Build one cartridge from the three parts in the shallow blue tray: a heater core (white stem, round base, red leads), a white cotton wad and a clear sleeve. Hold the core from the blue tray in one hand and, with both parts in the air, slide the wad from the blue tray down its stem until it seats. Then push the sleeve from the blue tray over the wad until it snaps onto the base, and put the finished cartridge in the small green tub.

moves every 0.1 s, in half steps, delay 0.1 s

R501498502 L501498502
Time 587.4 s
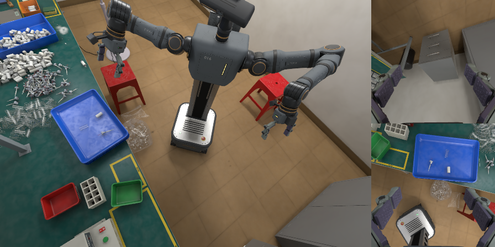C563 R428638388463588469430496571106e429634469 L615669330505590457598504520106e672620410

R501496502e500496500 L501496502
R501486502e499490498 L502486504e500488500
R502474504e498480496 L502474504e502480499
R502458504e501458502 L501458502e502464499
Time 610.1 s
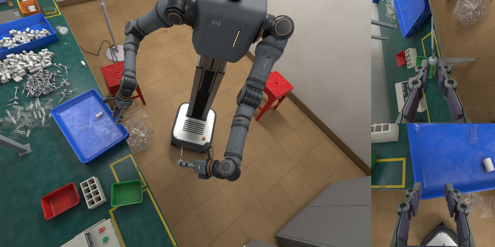C563 R417709369457582461447513584042e438641471 L511689301428565525569569520014e580642364

R387542578503476521500
R389546578504474518500
R392550576506470513500
R398552575507470510500
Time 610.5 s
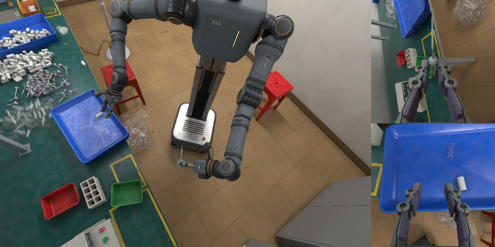C563 R399716380453577456436505577042e430622470 L511689301428565524569569520014e580642364

R418550561507476505500
R443548547504482505500
R471532527
R491518513
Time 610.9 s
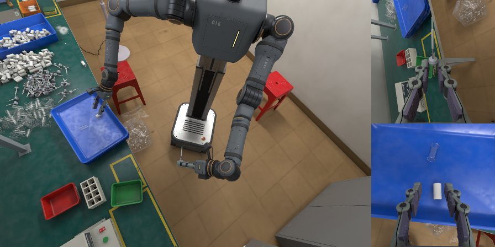C563 R386725389457577453427501568042e432627473 L511689301428565524569569520014e580642364

hold
hold
hold
hold
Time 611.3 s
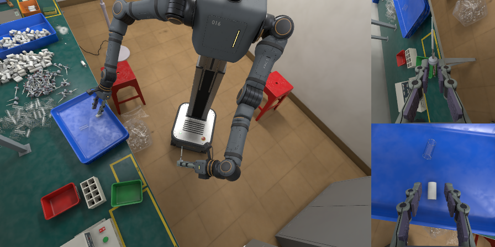C563 R385727390457577452426500567042e434630474 L511689301428565525569569520014e580642363

hold
hold
R504494503
R506492504
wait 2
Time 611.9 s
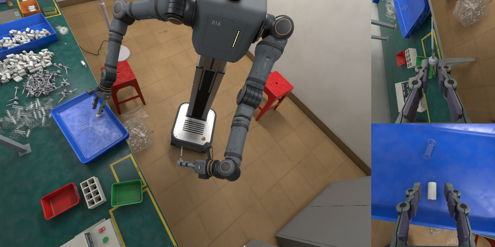C563 R385727390457576452426500567042e433629474 L511689301428565525569569520014e580642363

hold
hold
hold
R502512504
R503528501502500499500
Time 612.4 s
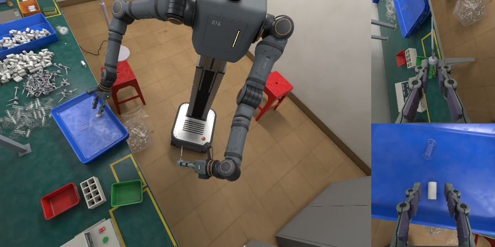C563 R385726390457576452426500567042e433629474 L511689301428565524569569520014e580642364

R503544501
R504550500
R506544499
R506534499
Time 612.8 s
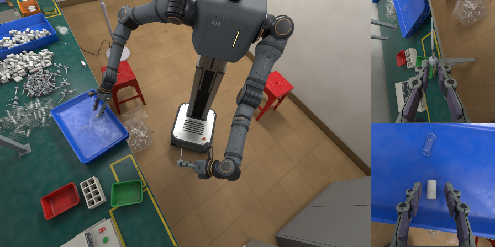C563 R385733390457577453426500567042e440642475 L511689301428565524569569520014e580642364

R504520500
hold
hold
R504496503500500500471
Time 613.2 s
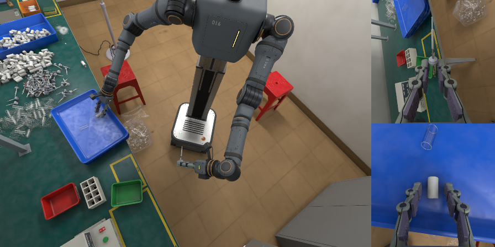C563 R385737389457577453426500567042e442646474 L511689301428565524569569520014e580642364

R504496503
hold
hold
hold
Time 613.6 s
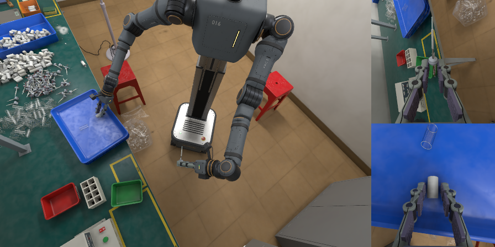C563 R385737389457577453426500567019e442645474 L511689301428565524569569520014e580642363

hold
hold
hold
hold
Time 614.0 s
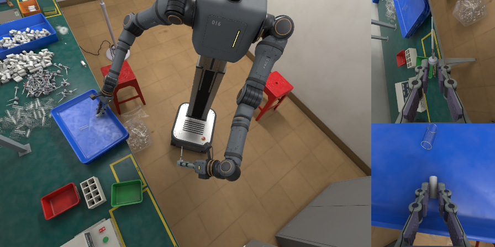C563 R385737389457577453426500567014e442645474 L511689301428565524569569520014e580642363

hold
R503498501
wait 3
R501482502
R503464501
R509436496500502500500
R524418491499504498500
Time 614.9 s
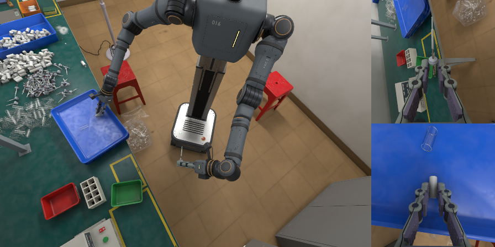C563 R385733389457577453426500568015e439641475 L511689301428565525569569520014e580642363

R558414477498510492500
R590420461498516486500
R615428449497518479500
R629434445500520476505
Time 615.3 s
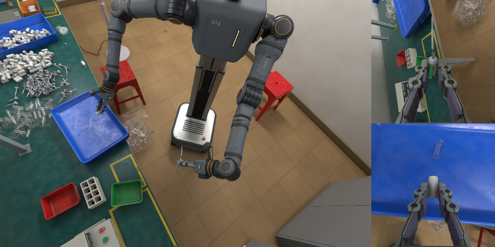C563 R395721384458579455431505572017e430622470 L511689301428565524569569520014e580642363

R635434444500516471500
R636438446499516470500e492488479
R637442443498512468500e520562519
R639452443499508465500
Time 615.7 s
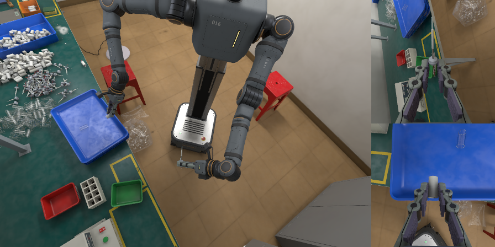C563 R415712375466584458439514578018e427616465 L511689301428565525569569520014e580642364

R643454438498500463500
R647456437495496462500
R647452432495492462508
R645450433494490461500
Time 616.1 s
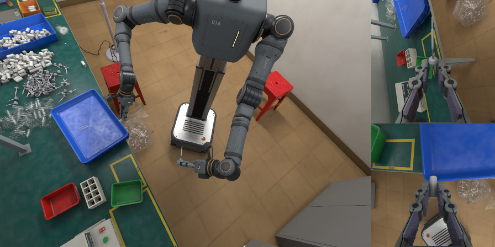C563 R436706366482589458444526578014e437640470 L511689301428565524569569520014e580642364

R642446435493484461490
R640444435491480462493
R639444438489478463497
R641442437488474461500
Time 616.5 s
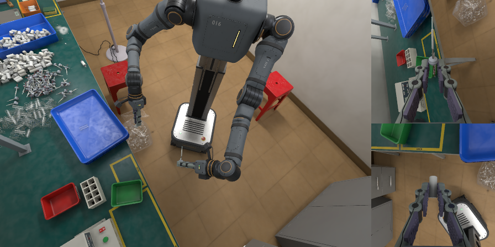C563 R458698355504589454444540572014e449658463 L511689301428565524569569520014e580642364

R641442437486470462500
R641442437485466465500
R639444438482464467500
R635444440481462469500
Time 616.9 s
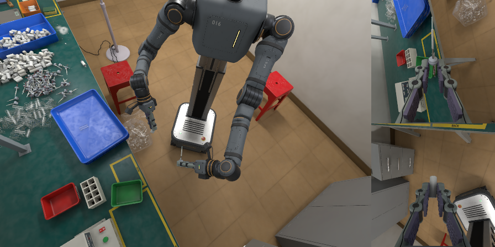C563 R479690346529582451442556559013e464671451 L511689301428565524569569520014e580642364

R632444442477460471500
R628446443476460474500
R617450444478462477500
R601458447480466481500
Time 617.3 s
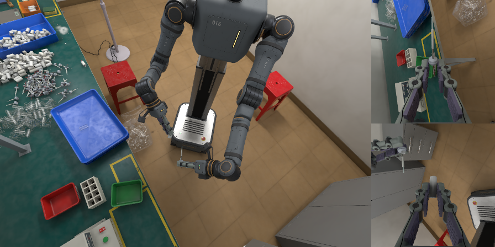C563 R498682337550571450441570540013e481676438 L511689301428565524569569520014e580642364

R572474450485474487500
R542488458
R518498474
R506500488497498499500
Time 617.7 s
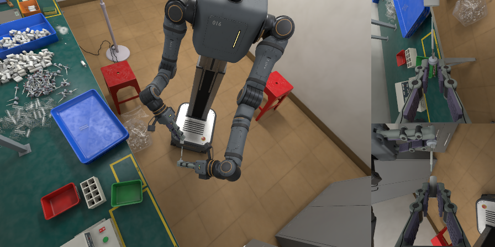C563 R508679329560565452441576529013e489676429 L511689301428565524569569520014e580642364

hold
R501498502
hold
hold
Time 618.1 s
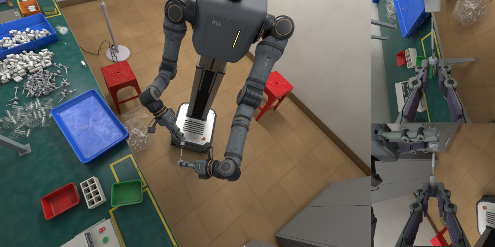C563 R508679329560564452441576528013e489676429 L511689301428565525569569520014e580642364

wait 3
R501498502
hold
hold
R500498500
R500498500502502499500
R500498496
R501500493
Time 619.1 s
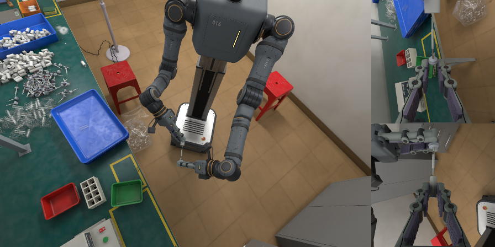C563 R507679328560564452442576529013e489676429 L511689301428565525569569520014e580642364

R502502490
R501504488
R500504487
R500504487498500501505
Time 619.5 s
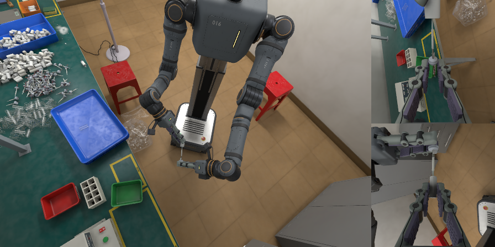C563 R507680326560564452442576529013e490676427 L511689301428565524569569520014e580642364

hold
R500500496
hold
hold
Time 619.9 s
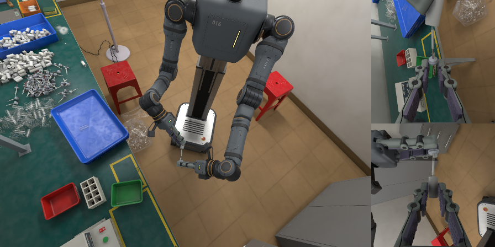C563 R507680325559564451442576529018e490675426 L511689301428565525569569520014e580642364

R502498499
R500500496
R501502493
R500502491
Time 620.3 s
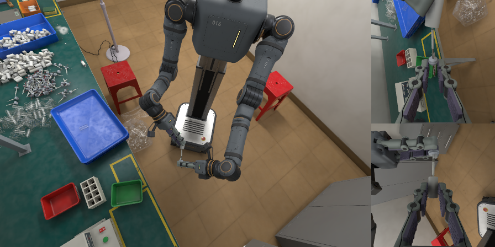C563 R507681324559564451442576529018e490675426 L511689301428565524569569520014e580642364

R500504487
R500504482
R500506476
R500508471
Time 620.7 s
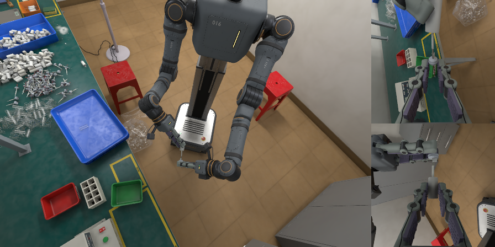C563 R507681322560564452442576529018e490675423 L511689301428565524569569520014e580642364

R500510467
R499512465
R500510467
R500510471
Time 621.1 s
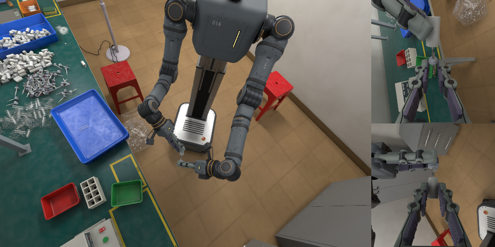C563 R507683316560564452442576529019e490673419 L511689301428565524569569520014e580642364

R500506476
R499506480500502500500
R500504487
R500502491
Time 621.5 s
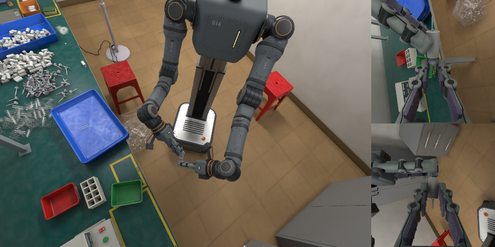C563 R507685312560564451442576529019e491672416 L511689301428565524569569520014e580642364

hold
hold
hold
R503500501500500500505
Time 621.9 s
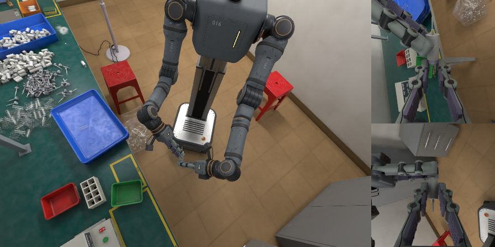C563 R506685312559564451442576529019e490671416 L511689301428565524569569520014e580642364

hold
hold
hold
R501496502500500500512
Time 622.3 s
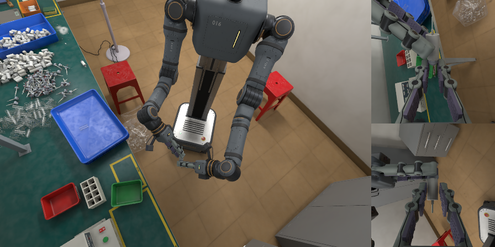C563 R507685312560564452442576529024e491671416 L511689301428565525569569520014e580642364

R500496504
R499494507500500500515
R486484513
R471472518
